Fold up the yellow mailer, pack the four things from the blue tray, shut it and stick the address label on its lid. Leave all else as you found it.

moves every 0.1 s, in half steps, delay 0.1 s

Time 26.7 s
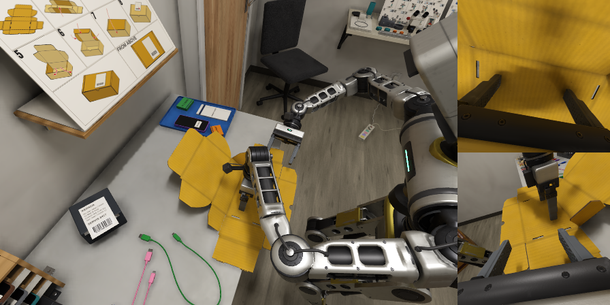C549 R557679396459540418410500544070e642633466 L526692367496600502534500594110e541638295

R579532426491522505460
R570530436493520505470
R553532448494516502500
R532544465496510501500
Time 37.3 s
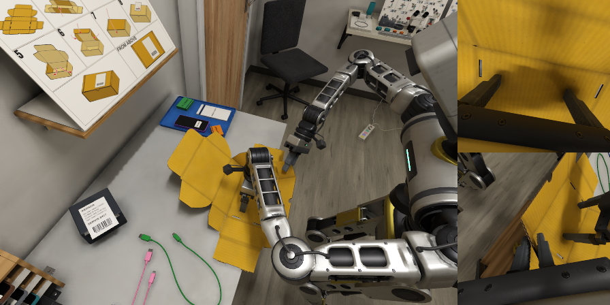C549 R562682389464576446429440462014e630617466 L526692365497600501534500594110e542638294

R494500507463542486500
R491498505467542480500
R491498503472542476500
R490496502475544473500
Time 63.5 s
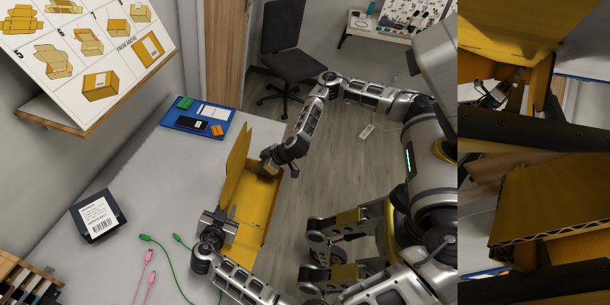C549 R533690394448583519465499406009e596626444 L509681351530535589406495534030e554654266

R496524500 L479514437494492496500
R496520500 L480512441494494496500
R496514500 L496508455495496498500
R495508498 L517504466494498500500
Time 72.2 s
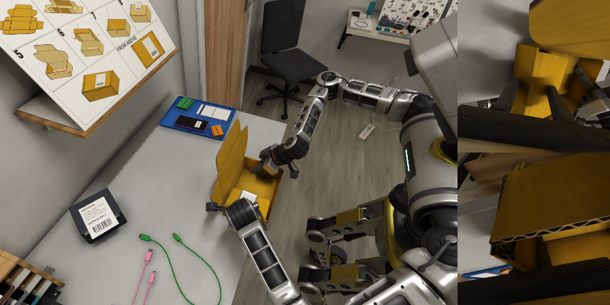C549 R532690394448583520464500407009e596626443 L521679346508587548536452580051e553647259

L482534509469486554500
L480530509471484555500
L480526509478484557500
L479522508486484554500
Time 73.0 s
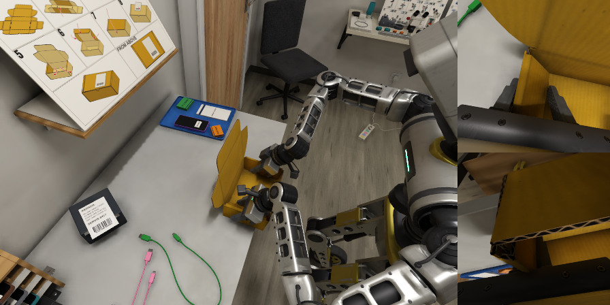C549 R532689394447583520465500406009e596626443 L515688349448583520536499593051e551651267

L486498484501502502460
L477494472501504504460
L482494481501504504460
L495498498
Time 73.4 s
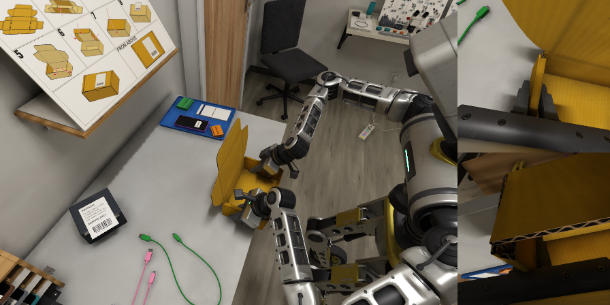C549 R532689394447582520464499407009e596626444 L512688345447582521537500593009e552649263

hold
L501496504502502499500
hold
hold
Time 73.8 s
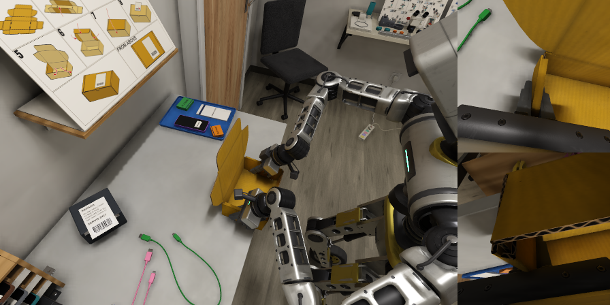C549 R532689394447582520463499407009e596626443 L512687345446582520537501593009e552649263

R498494507503498501500 L499488509
R497478514503500501500 L496476518
R491474533 L494472536504500499500
R485478550502498499500 L492476554503498497500
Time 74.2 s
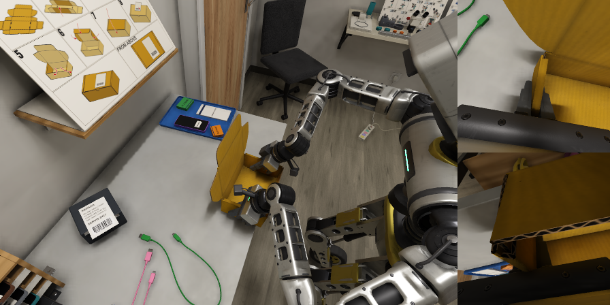C549 R532686396447582521463499407009e596625444 L511684348446582521537501593009e551648264

R480480567502496499500 L489478568503496497500
R478482568502496499500 L489480568503496497500e486504571
R486490543 L494488543
hold
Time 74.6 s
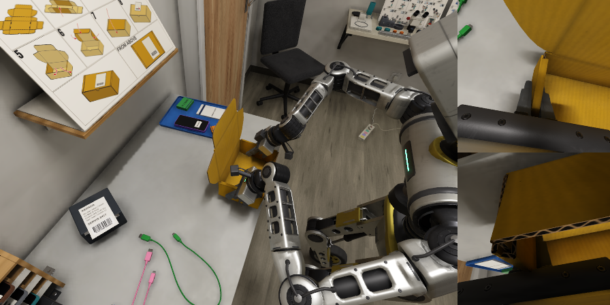C549 R528682410447582519466499406009e603620451 L509680361446582519534501594008e547648279

R498500501 L503498501
L503498501
B501500500
B508500503
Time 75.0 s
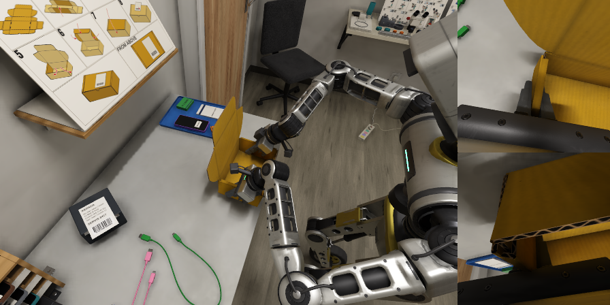C549 R527681411446582519466500406009e604620452 L508680361446582519534501594009e547648281

B522500508
B537500513
B549501516
B555501519
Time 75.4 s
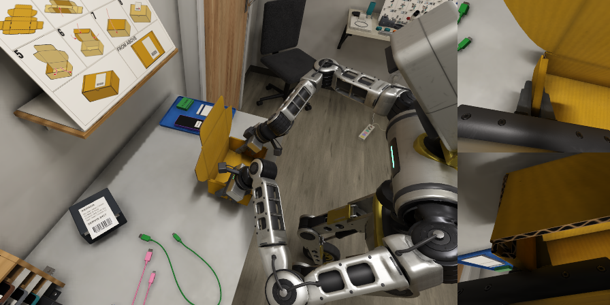C549 R515681411446582518468500405009e593620454 L497680362445582517532501595009e540648281

R497502499 B555501519
B549501517
B540501514
B527500510
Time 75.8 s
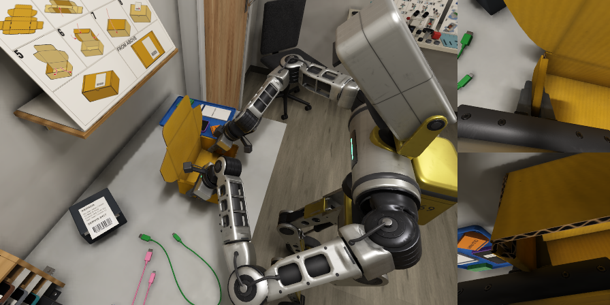C549 R488682411445582515474500404009e564620459 L474680361445582514526501596009e520648283

B511500504
hold
hold
hold
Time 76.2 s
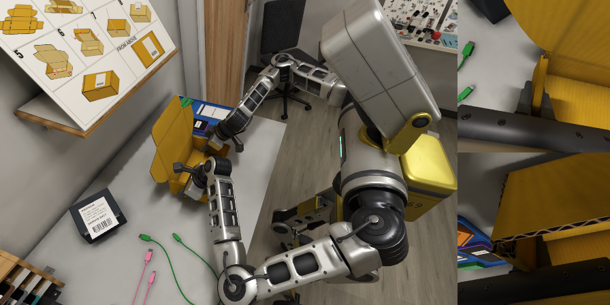C549 R483681411445582514475500403009e555620460 L469680360444582514525501597009e515648284

hold
hold
hold
R500524500500500500509 L500524500500500500509
R500544500 L500546500
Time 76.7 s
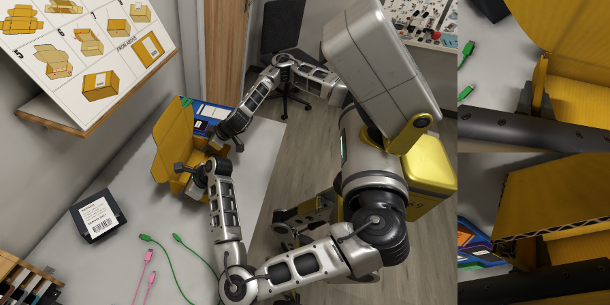C549 R484681411445582514475500403009e556620460 L469680360444582514525501597008e515648283

R499542498 L499546498
R499526498 L499532498
R500520500 L501526498
R500526500 L500528500
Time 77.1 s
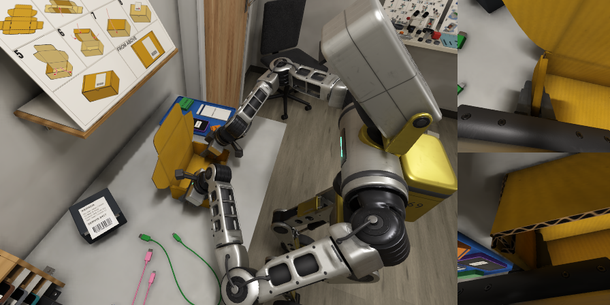C549 R483689411446583514475500403010e555624459 L469688360444582514525500597009e517651283

R502532499 L502536499
R504536499 L504540499
R504538499 L504542499
hold
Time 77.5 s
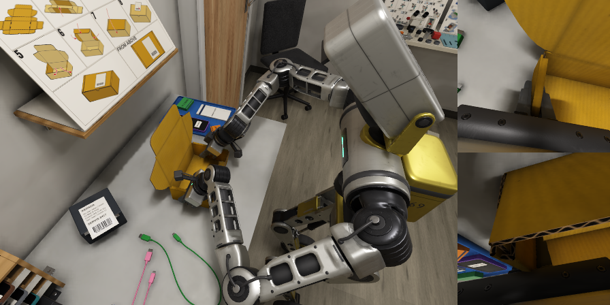C549 R483690411446583514474500403010e554624458 L469689360445582514525500597010e517651283

hold
hold
hold
hold
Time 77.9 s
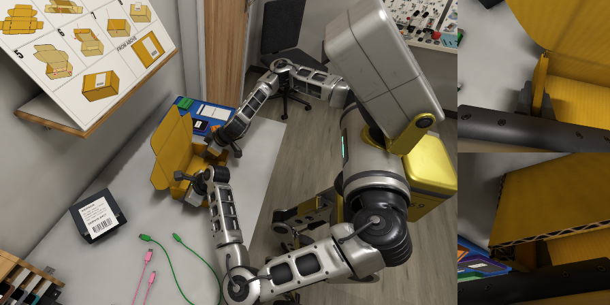C549 R483690411446583514474500403010e554624458 L469690360445583514525500597009e517652284

hold
hold
hold
R504540499 L504542499
R504544499 L502544499
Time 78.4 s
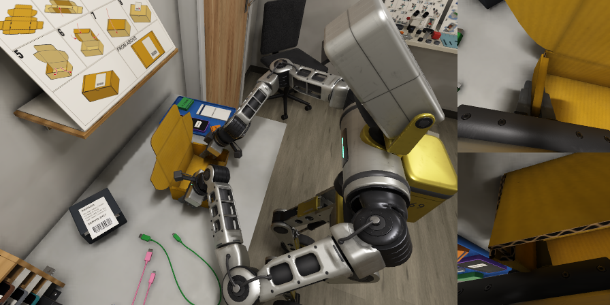C549 R483690411446583514474500403010e554624458 L469690360445583514525500597009e517652284

hold
L502544499
hold
hold
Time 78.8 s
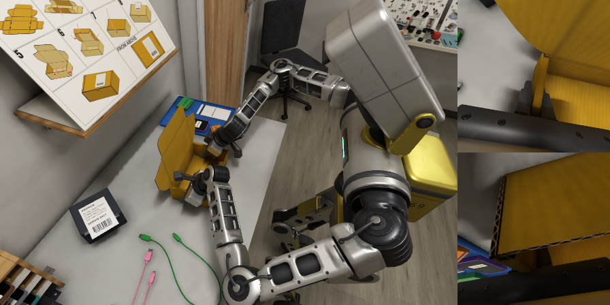C549 R483690411447584514474500403010e554624458 L469690360446583514525500597010e517652284

hold
hold
hold
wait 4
R504532499502498506540 L502534499500500506531
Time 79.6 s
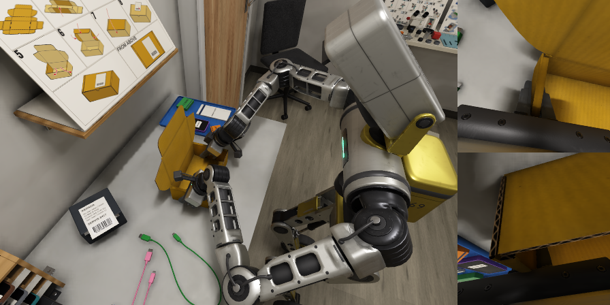C549 R483690411447584514474500403010e554624458 L469690360446583514525500597009e516652284

R504520499502498506540 L502522499
R504508501502500506540 L502512499
R502492501502500508540 L501496498
R501456502 L505466497
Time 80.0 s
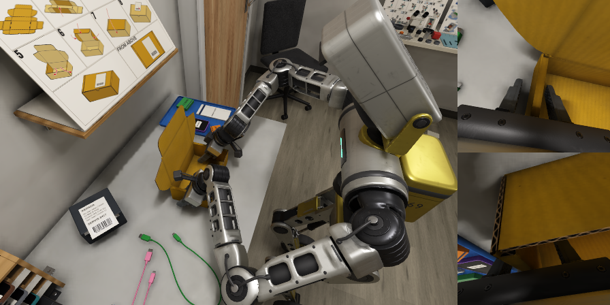C549 R483690411448584513475499403077e555624458 L469690360446583514525500597040e516651284

R499418502 L509434496e493484496
R499408502 L513418494501498504500e489478499
R502424506 L513424493502496499500e488474501
R505450517499500498500 L510438485505488495500
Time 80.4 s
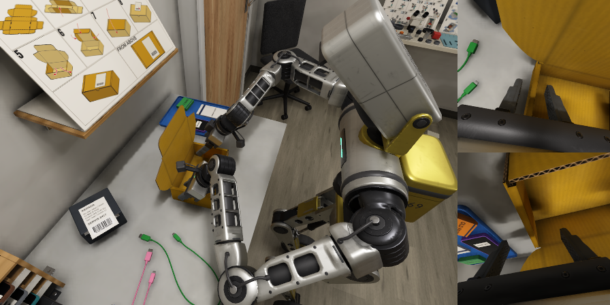C549 R483673411445582514475499403090e556617461 L472675359444582514524500597040e515648283

R511472534498500494500 L511454472510476489500e491474488
R524488568497500490500 L512468458516462483500e493472475
R540498603496500486500 L512474445521450478500e497468466
R547502624495502483500 L513478441524446473500e504474460
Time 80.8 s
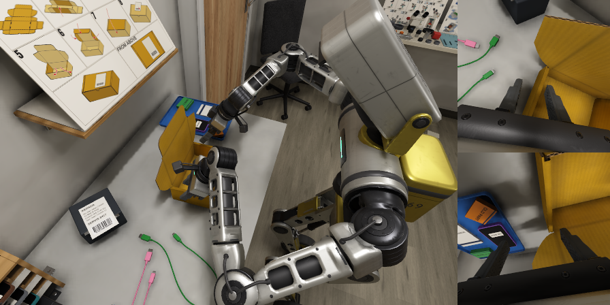C549 R487667423449585513475500403090e563613466 L474665352450586510501489599040e513642280

R548502628495502483500 L513480441526444473500e507474457
R546502628497500482500 L513482441524444473500e511478454
R543504623497500480500 L513478441524444473500e512474451
R529510608494500479500 L513478441524444473500e517476448
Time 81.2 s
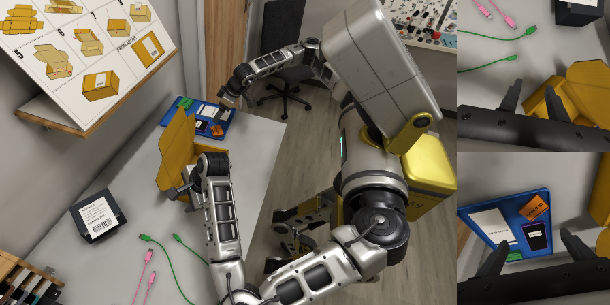C549 R498667451461592510474500403090e582611477 L477660339465593509457475587040e514636270

R511518588494500479500 L513478441526444473500e523472444
R494526570496502476500 L514480443526444473500e527476445
R479534555495502474500 L512480445524446473500
R471536541493500475500 L509484456519456478500
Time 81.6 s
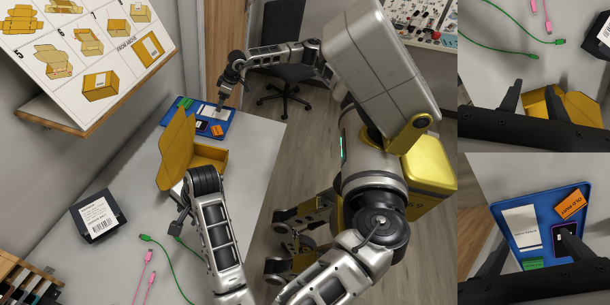C549 R499672470478597505474499404090e584612477 L480655326479597516420474554040e519630258

R466534530494500477500 L506488469514468484500
R465534526496502478500 L505488474511472487500
R465532524496502478500 L505490474511474487500
R477522516498500484500 L504494482508484490500
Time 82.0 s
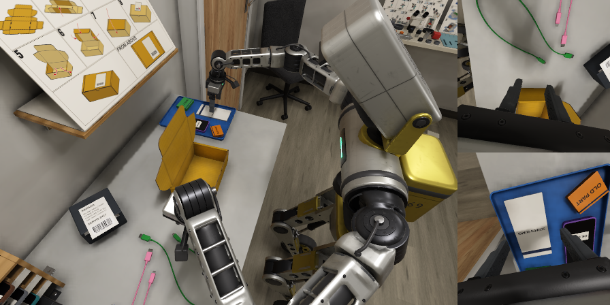C549 R492679476496600500473499404090e568615470 L482652319487597522406480529040e524629252

hold
L502500499
R501500502501502502500
hold
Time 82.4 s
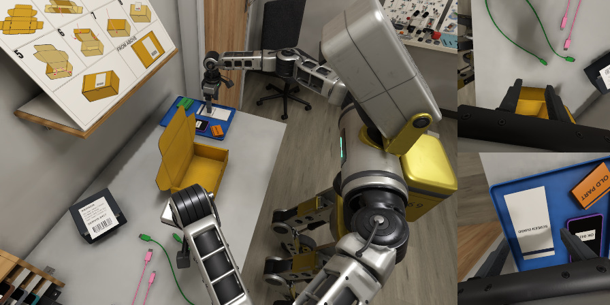C549 R490681478501600500474500404090e560617464 L483651317489596524405483524040e525629250

hold
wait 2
R502502499 L502500499
hold
hold
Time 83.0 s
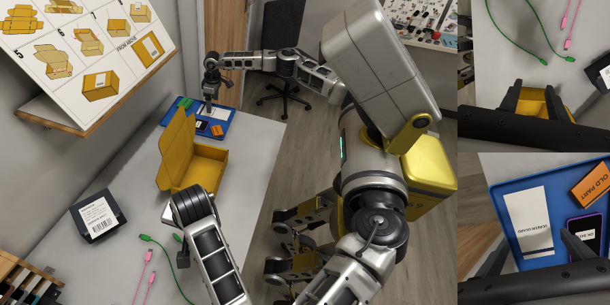C549 R490681477501600500473500404090e560617464 L483651317489596524405483524040e525629250

hold
R504524501
R509546502
R507550502
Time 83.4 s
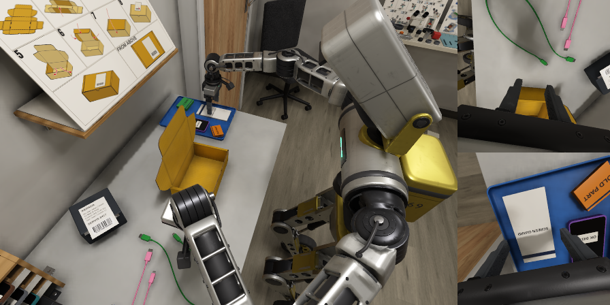C549 R491685477501600500473500404090e561618464 L483651317489596524405483524040e525629249

R502540499
R499522498
R498506501
hold
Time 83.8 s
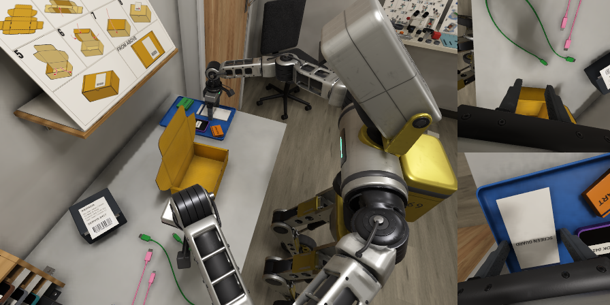C549 R492692478501600500473500404090e561622464 L483651317489596524405483524040e525629249

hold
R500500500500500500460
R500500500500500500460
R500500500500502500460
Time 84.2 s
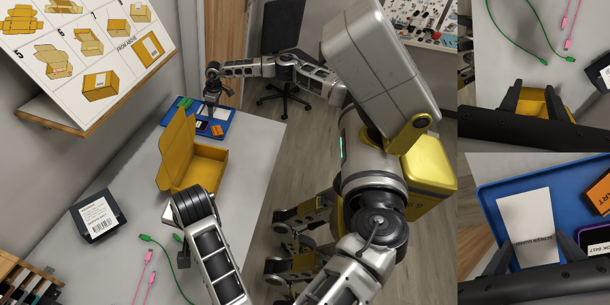C549 R491692478501600500473500404073e560622464 L483651317489596524405483524040e525629249

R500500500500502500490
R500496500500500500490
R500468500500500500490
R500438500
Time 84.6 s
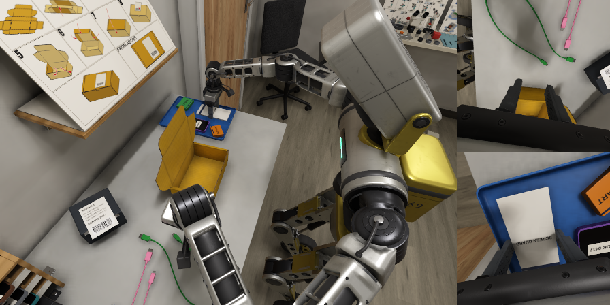C549 R492691478501600499472500404072e560622464 L483651317489596524405483524040e525629249

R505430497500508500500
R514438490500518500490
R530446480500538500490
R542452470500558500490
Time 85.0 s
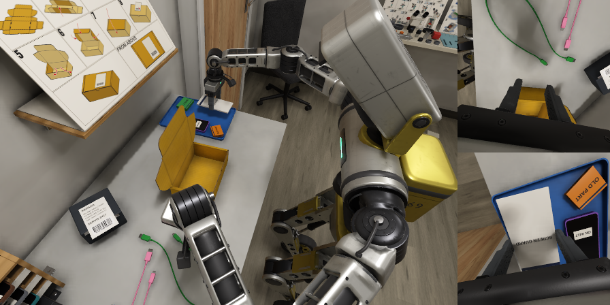C549 R493678477500600500466500406073e564615467 L483651317489596524405483524040e525629249

R543464460499566498490
R536474447499566498490e531482517
R523482430500560500500e517482508
R508488413498554501500e495486497
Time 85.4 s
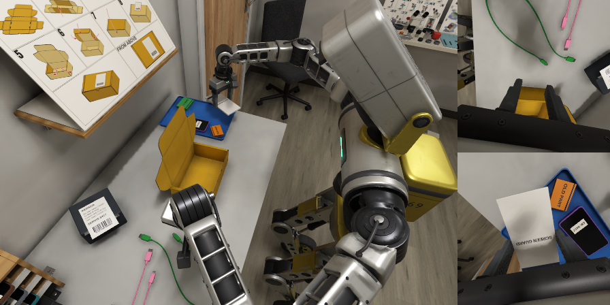C549 R502669466500600501423500436072e573610473 L483651317489596524405483524040e525629249

R493492394498548499500
R481496379499544498500
R473498373500540500500
R473500373500538500500
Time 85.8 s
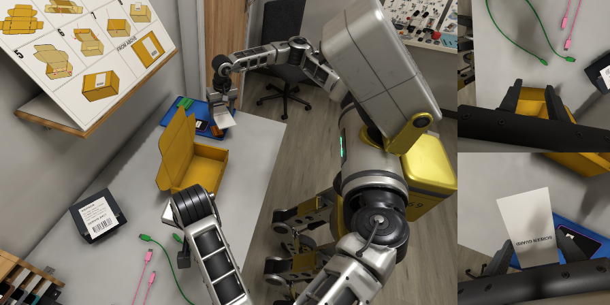C549 R500667442501600500406501467072e568608470 L483651317489596524405483524040e525629249

R473500375498536501500
R471500375498536501500
R471500375500536500500e438490431
R473500375500536500500
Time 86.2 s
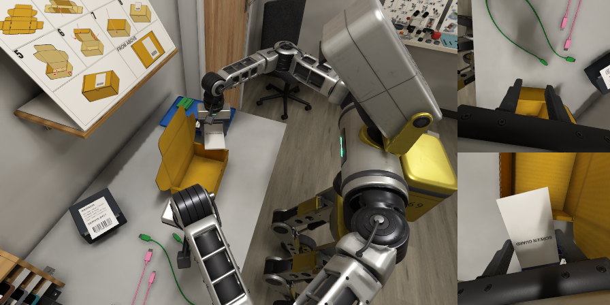C549 R493667414501600500400501494072e554608458 L483651317489596524405483524040e525629249

R472498377501536502500
R474500385499534502500
R482508416498524501500
R489520451500514500500
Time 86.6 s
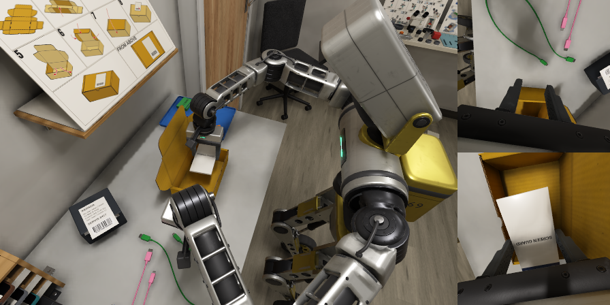C549 R488667388500600500402500520072e541607439 L483651317489596524405483524040e525629249

R492540479500508500500
R496560491
R498578499
R498586501
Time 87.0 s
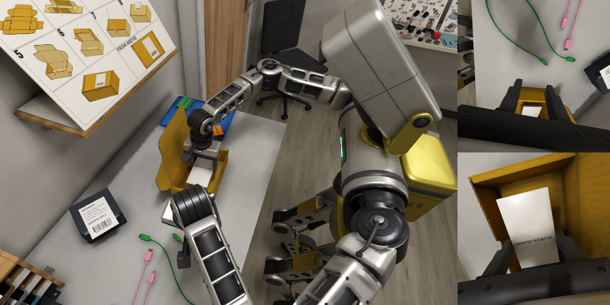C549 R486678383501600500403501525072e538611433 L483651317489596524405483524040e525629249

R498572501
R498548501
R500522500
hold
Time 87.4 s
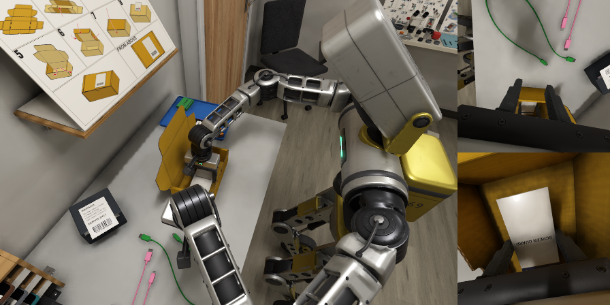C549 R486692383501600500403501525072e537620431 L483651317489596524405483524040e525629249

hold
R501500502500500500511
hold
hold
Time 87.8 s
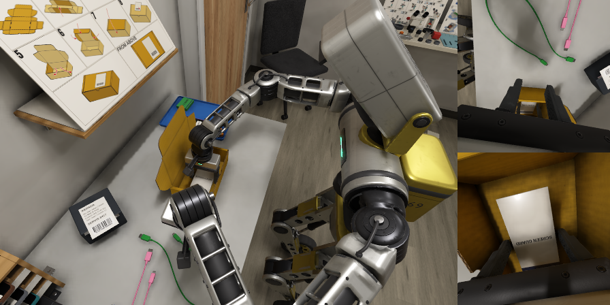C549 R486692383500600500403501525083e537620431 L483651317489596524405483524040e525629249

hold
R498494501
R498458501
R500420500
R502406499
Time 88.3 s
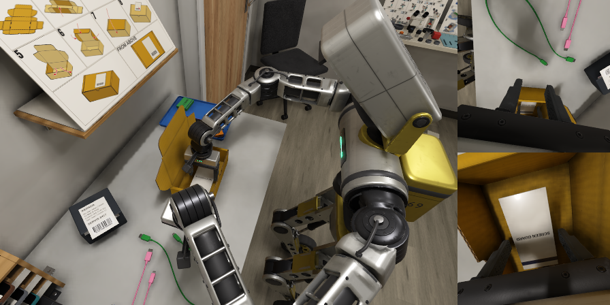C549 R486685383500600500403500525083e537618432 L483651317489596524405483524040e525629249

R501414502
R501438512500496500500
R505464528502490499500
R512484561502480499500
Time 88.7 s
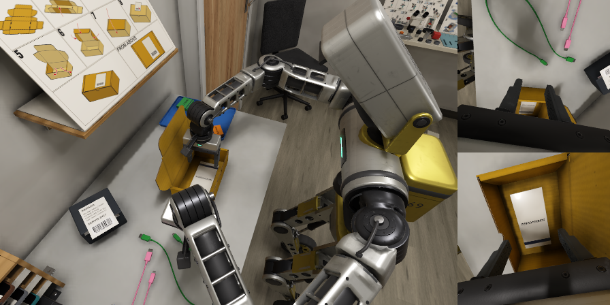C549 R486669385500600500403500522083e538609434 L483651317489596524405483524040e525629249

R517492595502468499500
R521498621504460501500
R524500632504456501500e557492582
R525500634504456499500
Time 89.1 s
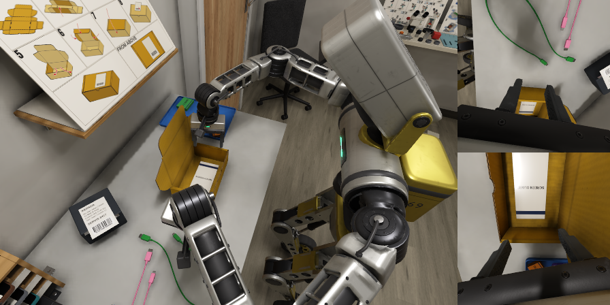C549 R490668407499600502400499497083e546607448 L483651317489596524405483524040e525629249

R522500631504456499500
R512504615504454501500
R497510598504452501500
R478516582505448503500
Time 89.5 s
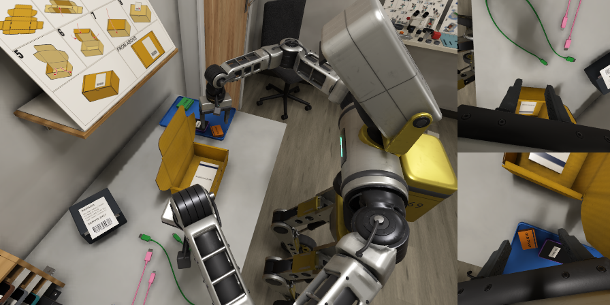C549 R494668434497600504407499463083e559607463 L483651317489596524405483524040e525629249

R461522570505442503500
R441532559505434503500
R424538551505428505500
R421538544506428507500
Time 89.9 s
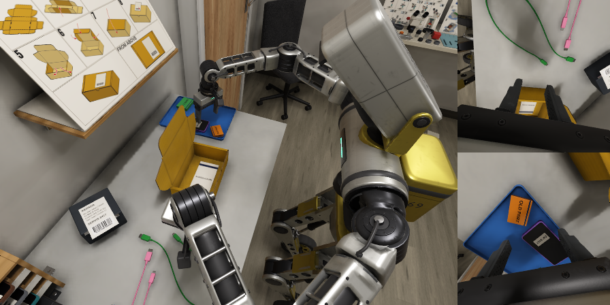C549 R484674449493600505434499425083e559611463 L483651317489596524405483524040e525629249

R421536537506430507500
R439528526503448505500
R471514510503476503500
R492502500
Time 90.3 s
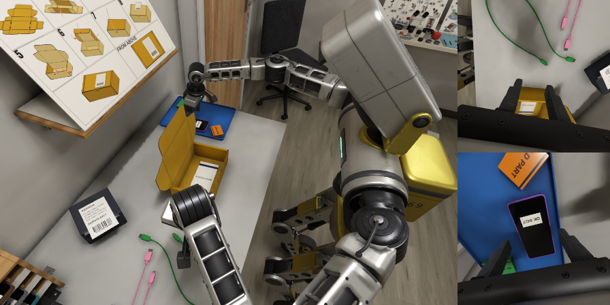C549 R470681457488599503472500404083e548618452 L483651317489596524405483524040e525629249

hold
hold
hold
R494520500500500500497
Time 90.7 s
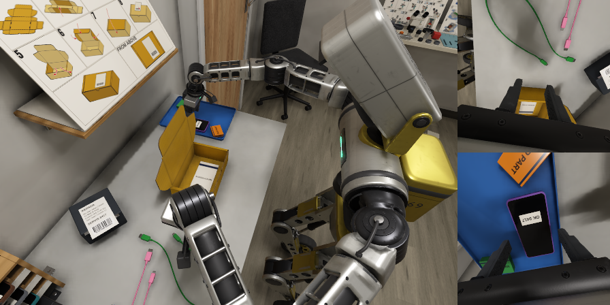C549 R469681457487599504472500404083e548618451 L483651317489596524405483524040e525629249

R488540501
R490550501
R496542501
R500524500501500502500
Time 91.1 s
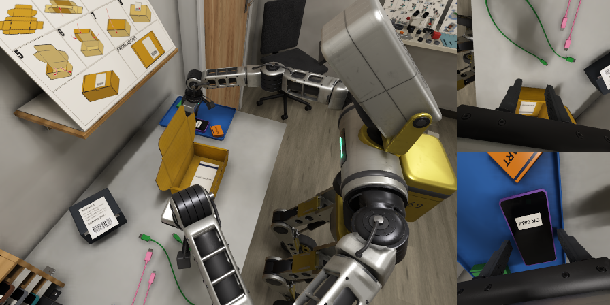C549 R468689457487599504473500404080e545622447 L483651317489596524405483524040e525629249

hold
R500502500
hold
R500500500500500500460
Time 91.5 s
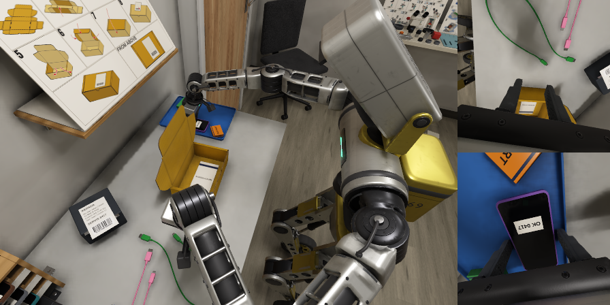C549 R468691457487599504473500404080e545624447 L483651317489596524405483524040e525629249

R500498500500500500460
R500498500500500500460
R500500500500500500490
R500494500500500500490
R500466500500500500490
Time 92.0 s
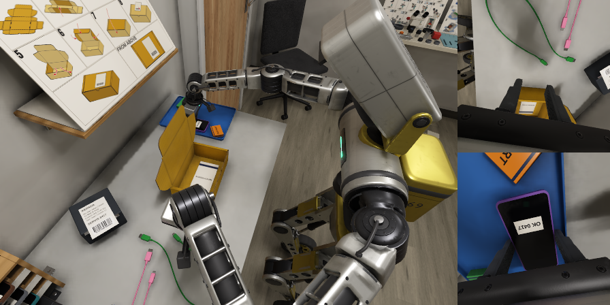C549 R468691457487599504473500404070e545624447 L483651317489596524405483524040e525629249

R500438500
R505432497500504500500
R514442492500510500500
R533454485500522500500
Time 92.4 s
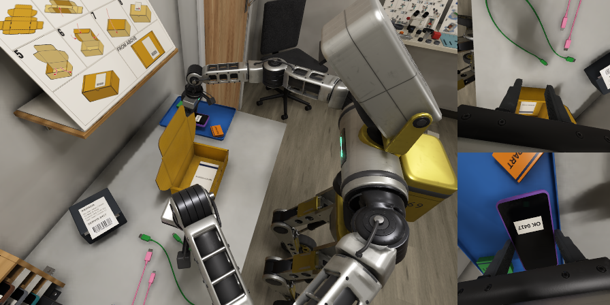C549 R468681457486599504471500404070e547618450 L483651317489596524405483524040e525629249

R554462476498536501500
R573468464498550499500e551464553
R585474455498558499500
R579478446499560498500
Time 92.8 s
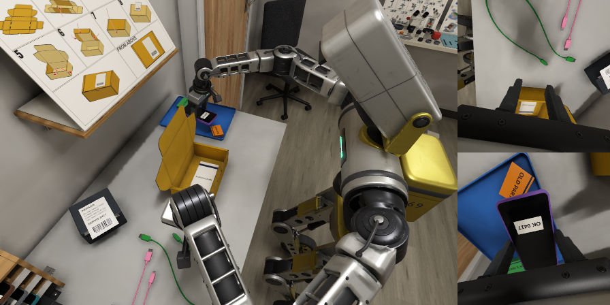C549 R477673453487599507452500412070e556611461 L483651317489596524405483524040e525629249

R563482442499558498500
R542486431499554498500
R524490419499550498500
R507494401499550498500
